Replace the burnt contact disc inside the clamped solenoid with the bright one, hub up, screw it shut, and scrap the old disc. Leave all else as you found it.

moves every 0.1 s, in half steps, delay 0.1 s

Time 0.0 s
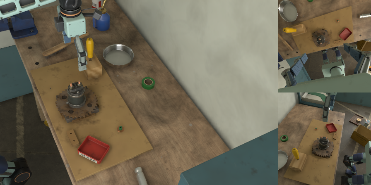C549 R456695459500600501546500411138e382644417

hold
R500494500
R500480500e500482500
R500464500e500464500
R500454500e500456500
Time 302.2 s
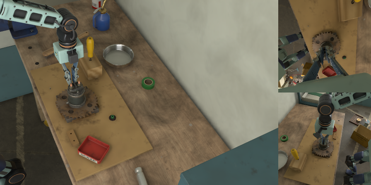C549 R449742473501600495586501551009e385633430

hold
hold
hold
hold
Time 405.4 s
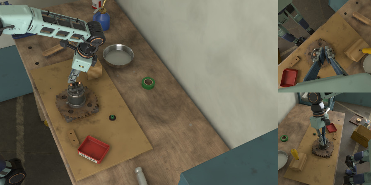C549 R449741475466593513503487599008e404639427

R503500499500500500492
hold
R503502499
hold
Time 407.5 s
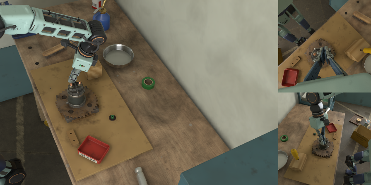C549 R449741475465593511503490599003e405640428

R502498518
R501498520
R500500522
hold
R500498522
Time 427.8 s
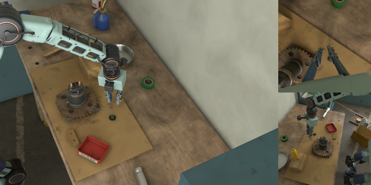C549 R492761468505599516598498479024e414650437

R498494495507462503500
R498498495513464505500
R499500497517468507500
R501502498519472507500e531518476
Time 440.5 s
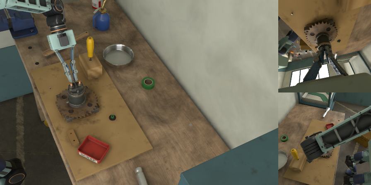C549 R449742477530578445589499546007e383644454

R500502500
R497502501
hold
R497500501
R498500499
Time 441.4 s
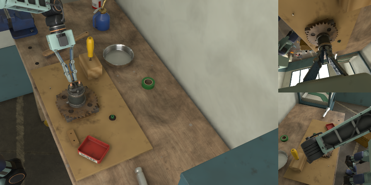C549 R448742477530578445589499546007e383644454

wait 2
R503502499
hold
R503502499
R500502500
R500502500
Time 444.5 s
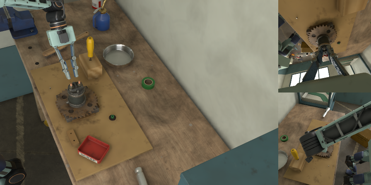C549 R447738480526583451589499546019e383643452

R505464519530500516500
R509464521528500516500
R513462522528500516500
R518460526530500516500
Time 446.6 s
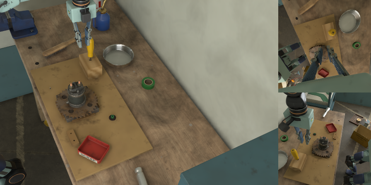C549 R458716506500600500588500547024e397643444

R516502562
R510500539
R504498517
hold
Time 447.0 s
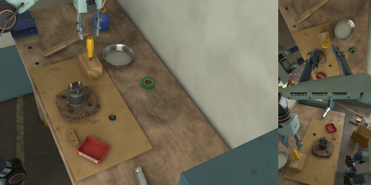C549 R462717520500600500588500547056e404654455

hold
hold
R501514503498502499500
R503530503497500501500
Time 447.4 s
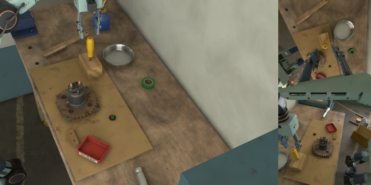C549 R462716520500600500588500547056e404654455

R502548505497500501500
R503558503497500501500
R501560503
R500556500e496504509
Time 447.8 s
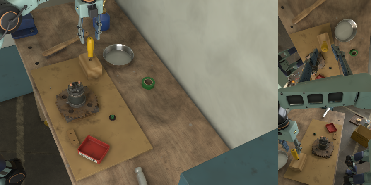C549 R462726521499600498588501547056e405657457

R500540500
R500524500
R500512500
hold
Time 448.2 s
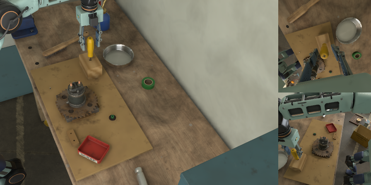C549 R463735521499600498588502547056e404658458

hold
R500500500500500500460
R500500500500500500460
R500500500500500500460
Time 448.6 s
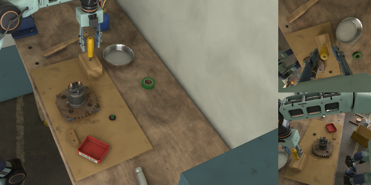C549 R462735521499600498588502547053e404657458

R500500500500500500460
R500500500500500500464
hold
hold
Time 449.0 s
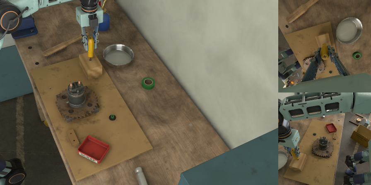C549 R462735521499600498588501547026e404657458

hold
R500478500
R501452503
R501428503
R499418502
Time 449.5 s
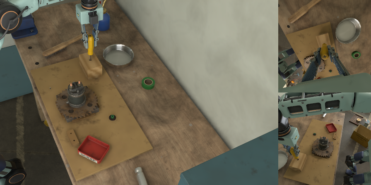C549 R462731521499600498588502547026e404657458

R500414496500492500500
R498420484502480501500
R491432453501464503500
R481446424502452501500
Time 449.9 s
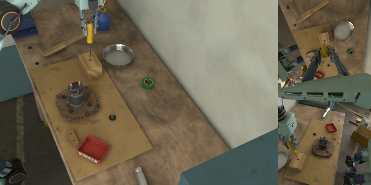C549 R462713520499600498585501553026e405657456

R474464404502446501500
R473476395500444500500
R473484395499442502500
R473488395499442502500
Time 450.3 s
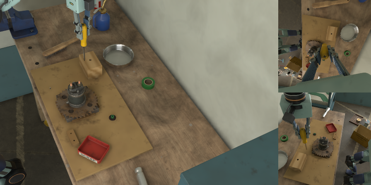C549 R457704501500600500558500582026e396640439

R475490400499446502500
R477492411500452500500
R483494433499464502500
R489496457499476502500
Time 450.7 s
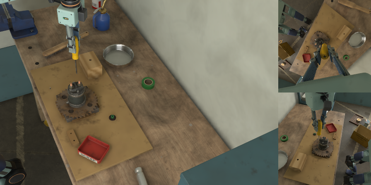C549 R452702479500600500521500598026e385631422

R497498481
hold
R500500500
R500500500500500500500
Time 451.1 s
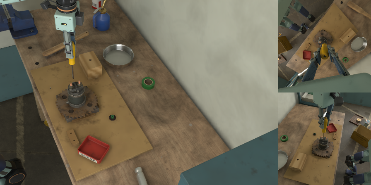C549 R451702473500600500510500599026e382630419

R500502500
R500510500
R497518501
R497518501
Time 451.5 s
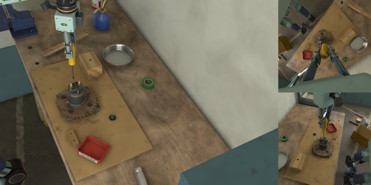C549 R451703473500600500510500600026e382630419

R500516500
R500518500
R500520500500506500500
R500512500500544500500
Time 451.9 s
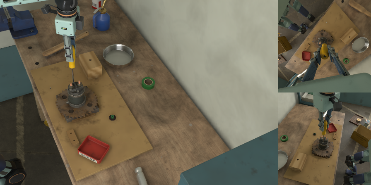C549 R450707473500600500510500599026e382630419

R502510501500584500500
R502510501498602499500
R500510500498606499500
R500510500500606500500
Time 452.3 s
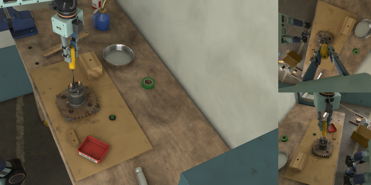C549 R450707473500600500557500582026e382630420

R500510500500606500500
R500510500498606499500
R500510500498608499500
R500508500500606500500
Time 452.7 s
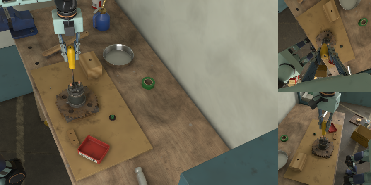C549 R450708473500600500599500516026e382630420

R501508498500606500500
R500508500500604500500
R500508500500606500500
R500508500498606499500
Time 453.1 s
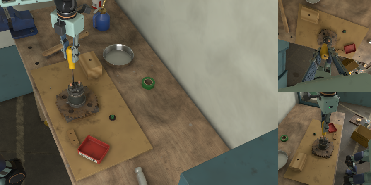C549 R450708473500600500581500442026e381630420

R499508502498608499500e493500512
R500508500500608500500
R500508500500606500500
R500508500500606500500
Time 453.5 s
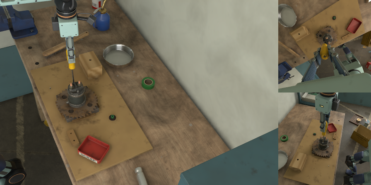C549 R450708473500600500516500401026e380630422

R499508502498606499500
R499508502498606499500
R499508502500608500500
R500508500500606500500
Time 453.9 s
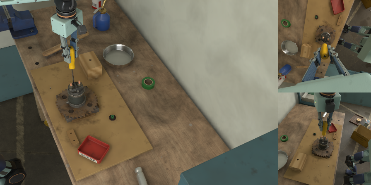C549 R450708473500600500441500420026e379630423

R499508502500606500500
R499508502500606500500
R499506502500596500500
R500498500500546500500
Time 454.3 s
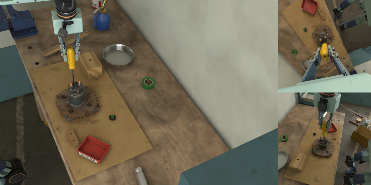C549 R450708473500600500401500485026e379630424

R499490502500486500500
R500488500500436500500
R500494500500406500500
R501500498499394502500
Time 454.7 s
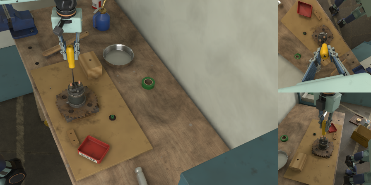C549 R450706473500600500401500484026e379630423

R500500500501390503500
R500500500502390501500
R500500500500388500500
R500500500500388500500
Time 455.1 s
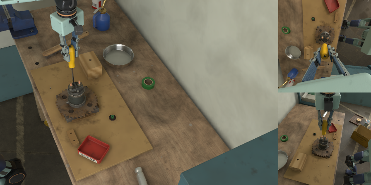C549 R450706473500600500444500417026e379630422

R502500501499388502500
R503500499499390502500
R501500498500390500500
R500500500502388501500
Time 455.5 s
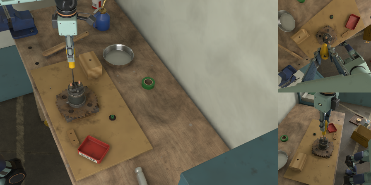C549 R450706473500600500524500403026e380630422

R500498500501388503500
R502500501499390502500
R500500500500390500500
R499500502500390500500
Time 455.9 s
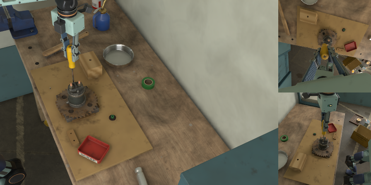C549 R451706473500600500588500453026e381630421

R500500500502390501500
R500500500502388501500
R500498500500388500500
R500500500500388500500e499500504
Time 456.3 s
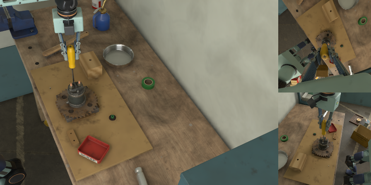C549 R450706473500600500594500533026e382630420

R500500500500388500500
R499500502500390500500
R500500500500398500500
R500500500500434500500
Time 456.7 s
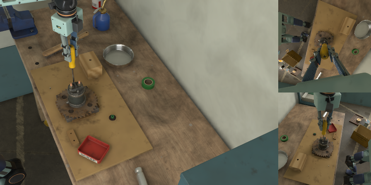C549 R450706473500600500539500592026e382629420

R500500500500476500500
hold
hold
R498500499
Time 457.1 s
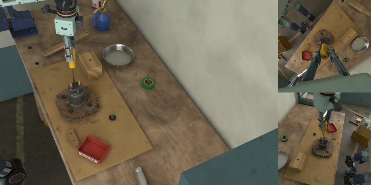C549 R450706473501600500510500599026e382629419

R498502499
R497508501
R499514502500506500500
R500512500500544500500
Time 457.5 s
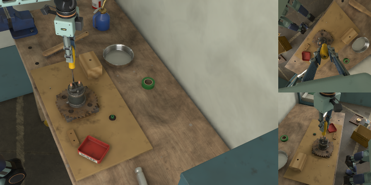C549 R450708473501600500511500599026e382629419

R500508500500584500500
R500508500500602500500
R500508500500606500500
R500508500500606500500
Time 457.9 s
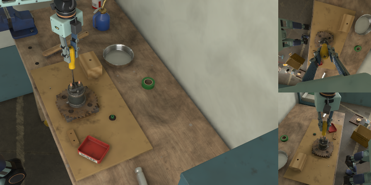C549 R450708473501600500565499576026e381629420

R500508500499608502500
R500508500499606502500
R500508500500606500500
R498508499500606500500
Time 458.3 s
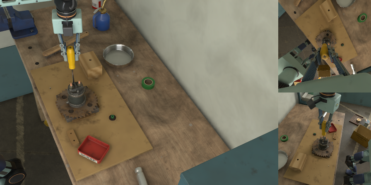C549 R450708473501600500600499507026e381629420

R500508500500608500500
R500508500499606502500
R500508500500606500500
R498508499500606500500
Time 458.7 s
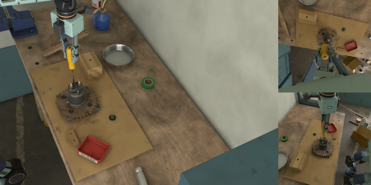C549 R450708473501600500575499434026e381630421

R500508500500606500500
R500508500502608501500
R499508502500608500500
R499508502500606500500
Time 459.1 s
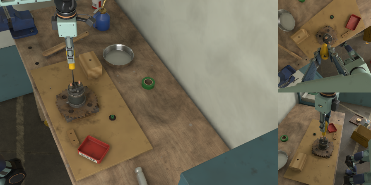C549 R450708473501600500505500400026e380630421

R499508502500606500500
R500508500502608501500
R500508500502606501500
R499508502500606500500
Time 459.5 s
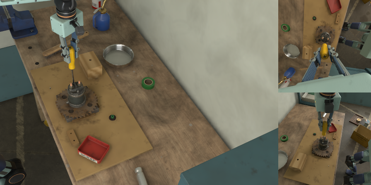C549 R450708473500600500433500426026e380630422

R499508502500606500500
R499508502500608500500e492502510
R500506500500596500500
R499498502500546500500
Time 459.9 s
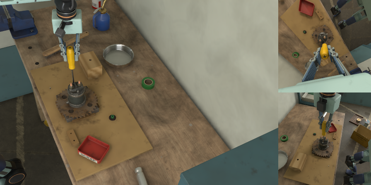C549 R450708473500600500400500494026e379630424

R500490500500488500500
R500488500502438501500
R500494500502406501500
R502500501500392500500
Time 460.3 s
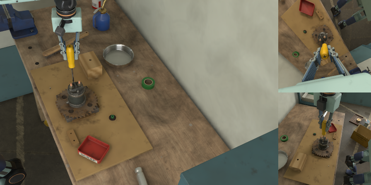C549 R450706473500600500403500475026e378630424

R501500498500390500500
R500500500499390502500
R500500500499388502500
R500500500499388502500
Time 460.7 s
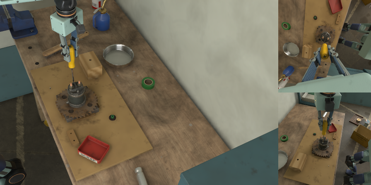C549 R450706473500600500453500412026e379630422

R500500500502390501500
R500498500502390501500
R500500500500390500500
R500500500500390500500
